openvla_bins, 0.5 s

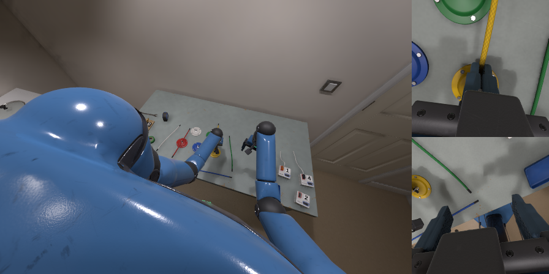R 261 91 784, 0 55 83, 81 48 -32, 94. L 73 62 1036, 4 36 93, 99 11 -8, 7. Camera 938, 0 -55 -83

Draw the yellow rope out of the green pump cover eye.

128 128 128 128 128 128 255 126 142 120 128 128 128 96
